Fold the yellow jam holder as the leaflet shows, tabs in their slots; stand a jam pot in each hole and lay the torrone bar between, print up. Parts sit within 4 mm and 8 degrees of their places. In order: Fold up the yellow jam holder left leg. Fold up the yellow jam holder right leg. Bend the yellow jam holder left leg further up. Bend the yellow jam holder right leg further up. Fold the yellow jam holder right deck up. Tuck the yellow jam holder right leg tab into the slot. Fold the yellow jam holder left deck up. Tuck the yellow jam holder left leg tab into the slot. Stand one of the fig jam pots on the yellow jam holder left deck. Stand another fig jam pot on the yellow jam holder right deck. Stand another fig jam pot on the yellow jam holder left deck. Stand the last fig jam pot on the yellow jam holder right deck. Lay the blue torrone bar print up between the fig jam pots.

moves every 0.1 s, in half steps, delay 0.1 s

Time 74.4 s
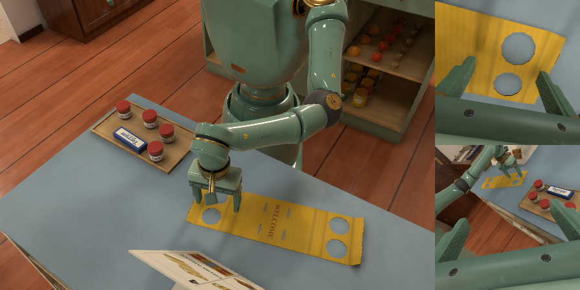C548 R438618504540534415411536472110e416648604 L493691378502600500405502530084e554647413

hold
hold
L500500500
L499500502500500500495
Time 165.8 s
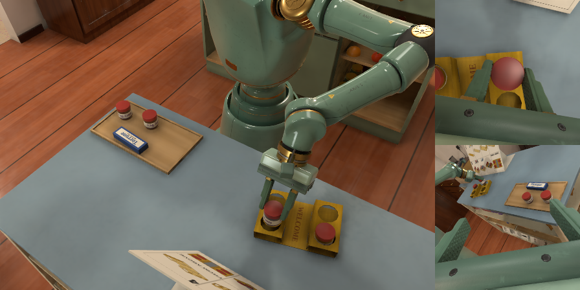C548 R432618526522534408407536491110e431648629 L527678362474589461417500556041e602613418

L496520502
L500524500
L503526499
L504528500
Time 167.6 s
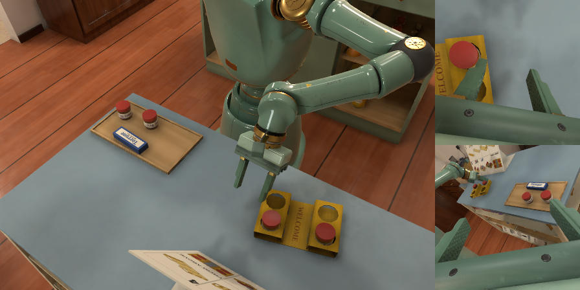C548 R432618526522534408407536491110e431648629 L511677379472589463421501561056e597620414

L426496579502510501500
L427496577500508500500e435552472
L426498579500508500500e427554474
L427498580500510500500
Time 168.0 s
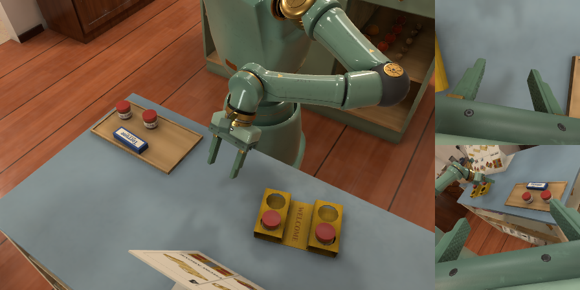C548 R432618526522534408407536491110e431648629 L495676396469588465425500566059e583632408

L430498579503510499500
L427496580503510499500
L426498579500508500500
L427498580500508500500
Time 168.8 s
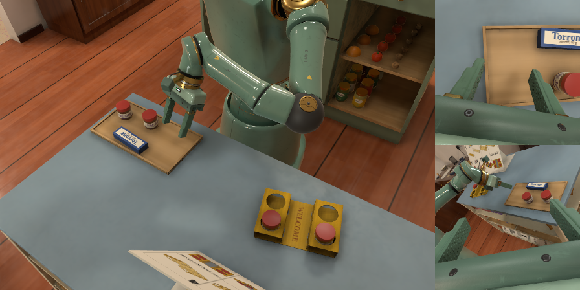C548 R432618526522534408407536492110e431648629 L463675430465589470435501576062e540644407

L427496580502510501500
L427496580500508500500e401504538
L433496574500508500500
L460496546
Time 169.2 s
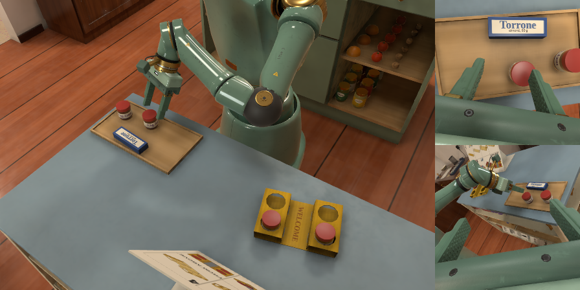C548 R432618526522534408407536492110e431648629 L448674447464589472440501580062e518645415

L488498516
hold
hold
hold
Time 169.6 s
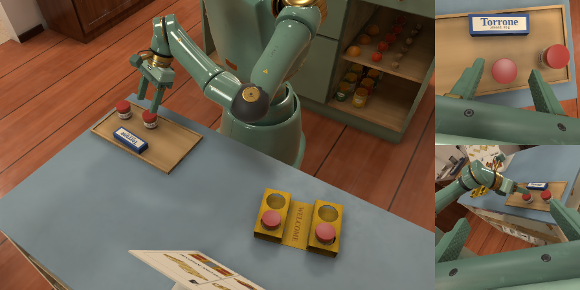C548 R432618526522534408407536491110e431648629 L446674449463589472441501581062e516644416

hold
L503500499
L503500499
hold
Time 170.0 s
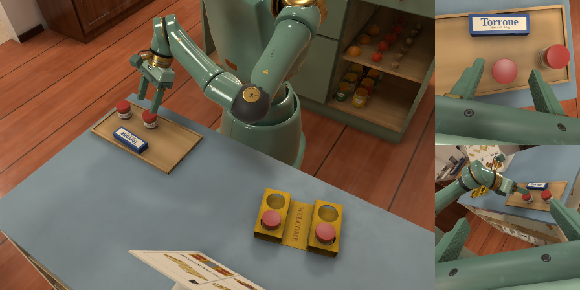C548 R432618526522534408407536491110e431648629 L446674449463589472441500581062e517645416

hold
L503522499
L501546498
L499552497
L500544500
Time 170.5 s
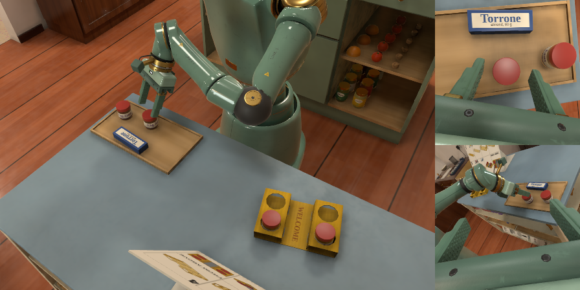C548 R432618526522534408407536491110e431648629 L446681449463589473441500581062e519650417

L502524501
L502508501
hold
L500500500500500500468
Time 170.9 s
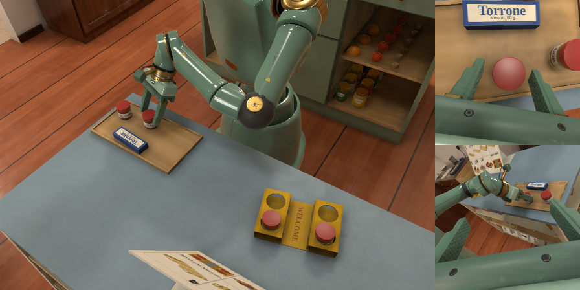C548 R432618526522534408407536491110e431648629 L446685449463589473441500581062e520653418

L500498500
hold
hold
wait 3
L504458498
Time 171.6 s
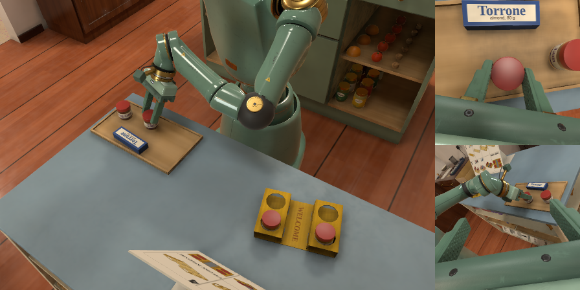C548 R432618526522534408407536491110e431648629 L446685448463589473441500581041e520653418

L507422493
L517422480500498500500e503450476
L529444461500494500500
L542468439500490500500
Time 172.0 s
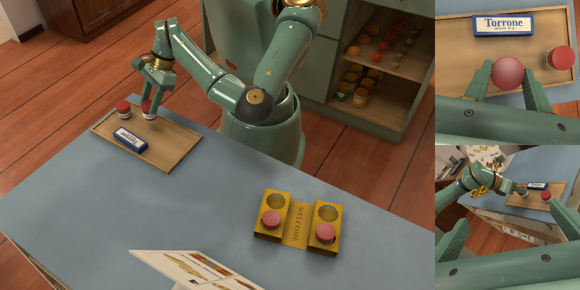C548 R432618526522533408407536491110e431648629 L449672445463589472440500580041e521643413

L553486422500488500500
L559494416500488500500
L560498417500488500500
L564500420498486499500e589502482
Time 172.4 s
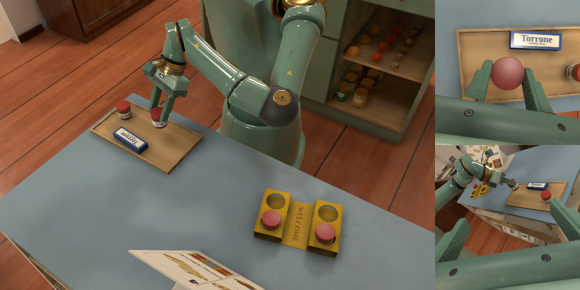C548 R432618526522534408407537491110e431648629 L460669429465589470433500575041e539641406

L569500423498486499500
L575500429498486499500
L580500434500486500500
L583500438500486500500
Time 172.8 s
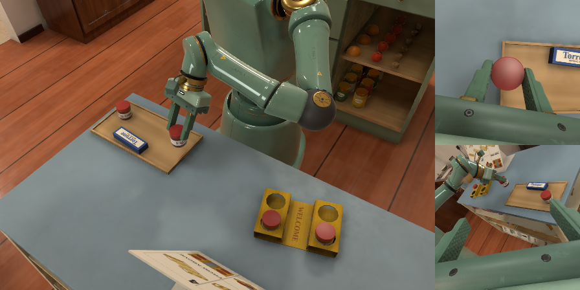C548 R432618526522534408407537491110e431648629 L475670413469589466426500567041e559639404

L584500439500488500500
L586500440500488500500
L586498440498486499500
L586498440498486499500
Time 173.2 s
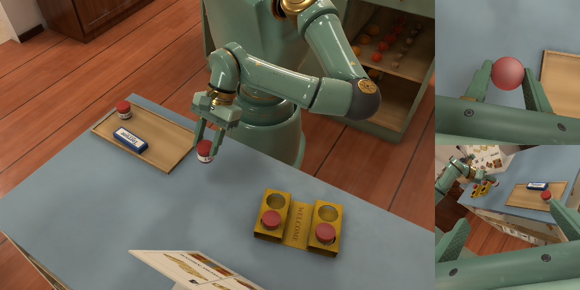C548 R432618526522534408407536491110e431648629 L493670399472589463420500560041e581631407

L584498439498486499500
L583498441500486500500
L586498440500486500500
L589500444500486500500
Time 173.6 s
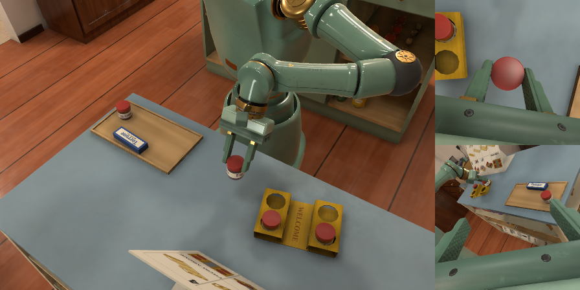C548 R432618526522534408407537491110e431648629 L512670386476589460414500551041e598617415

L591500448500486500500
L593498456498488499500
L596498466498488499500e543446552
L601498470500488500500e539454555
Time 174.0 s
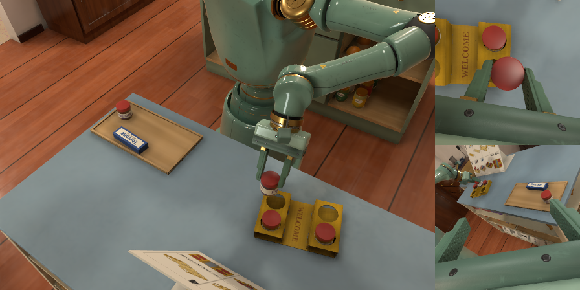C548 R432618526522534408407536491110e431648629 L531670376481589458410501543041e609603425

L599500472500488500500e533460553
L594504473500488500500e525466546
L586510475500488500500e520478536
L564526483501492498500
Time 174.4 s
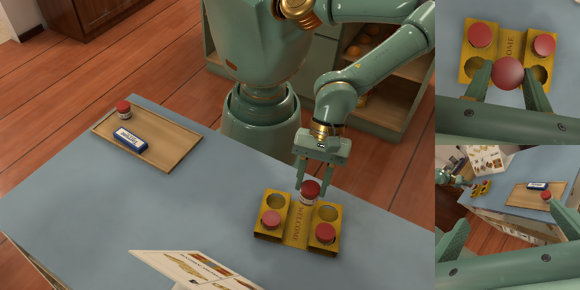C548 R432618526522534408407536491110e431648629 L552671369484589456406500534041e615596435

L541540490499494497500
L519528495
L507508500
L502498501500500500500
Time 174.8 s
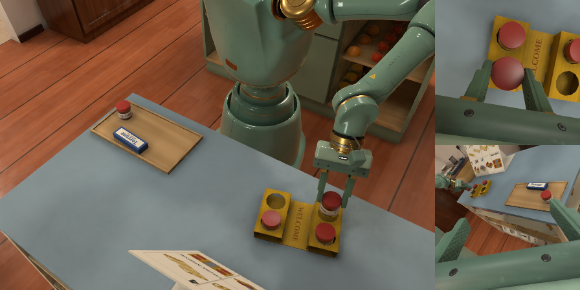C548 R432618526522534408407537491110e431648629 L560677367486589456405501531041e615596435

hold
L500502500
L501506503
L501512503
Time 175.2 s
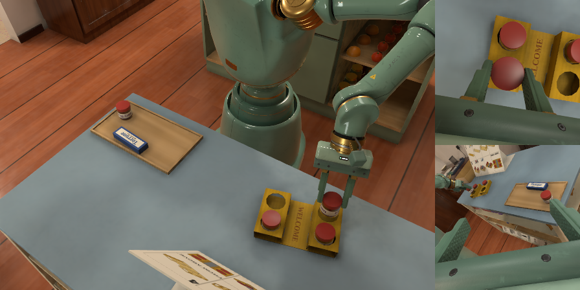C548 R432618526522534408407536491110e431648629 L560678367486589456405501531041e615597435

L501520503
L499526502
L497528501
L499526502
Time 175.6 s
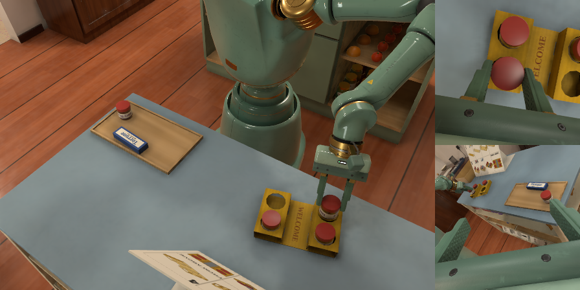C548 R432618526522534408407536491110e431648629 L560682368486589456405501531041e614598433

L499520502
L500514500500500500515
hold
hold
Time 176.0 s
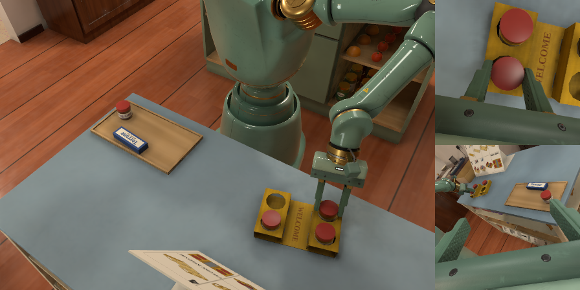C548 R432618526522534408407536491110e431648629 L559687368486589456405501531056e614600432

hold
hold
hold
L487468506500502500500e506496509
L469442512500504500500
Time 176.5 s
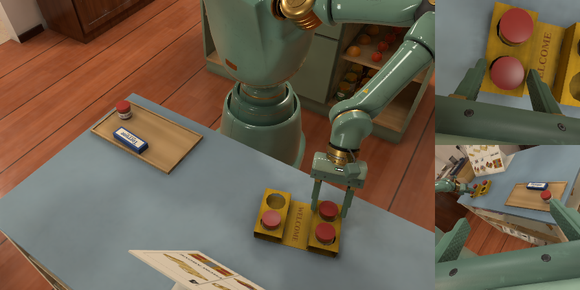C548 R432618526522534408407536491110e431648629 L558684368486589456405500531056e614599433

L443450519500508500500
L420476526502510501500
L404492530501512503500
L399496534499512502500
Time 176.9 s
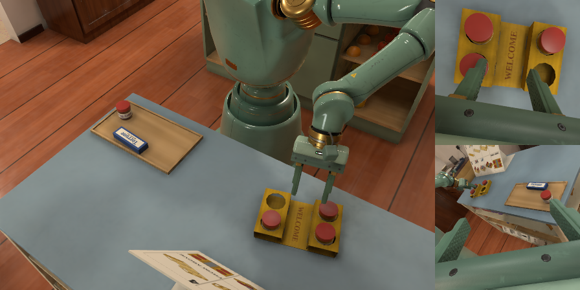C548 R432618526522534408407537491110e431648629 L542677373482589457407500538056e611601428

L399496534500512500500
L398498536500514500500
L399498538499514502500
L403498543499514502500
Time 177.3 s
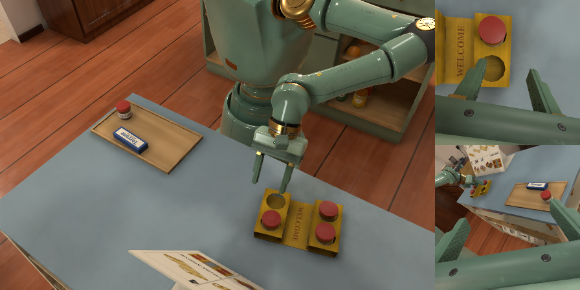C548 R432618526522534408407536491110e431648629 L521677381478588459412500547056e602613417

L406498550500514500500
L409498556500514500503
L409496559499514502500
L411496560499514502500e416556469
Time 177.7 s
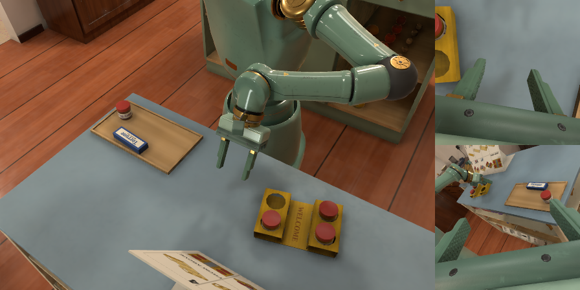C548 R432618526522534408407536491110e431648629 L498676394473588461418500557059e587629409

L412498563500514500500e406548473
L410498562500514500500
L411498560500514500500
L413498561499514502500
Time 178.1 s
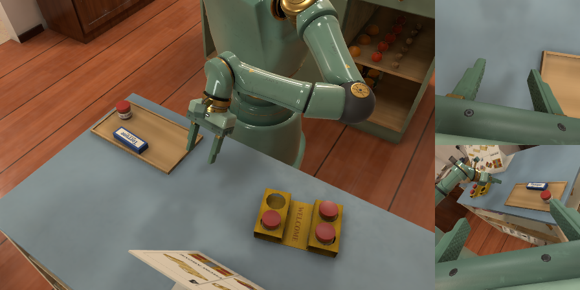C548 R432618526522534408407536492110e431648629 L481676406470588463424500564059e565639404

L413498561499514502500
L412496563502514501500
L412496563502514501500
L412498563499516502500
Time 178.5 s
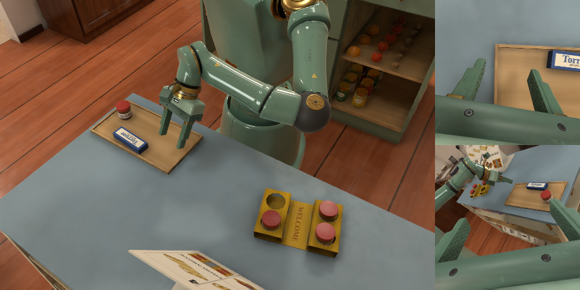C548 R432618526522534408407536492110e431648629 L461675419466588467431500572059e543643406

L417498566499516502500
L423496572499514502503
L428496578499514502500
L432496583501514503500e420510542
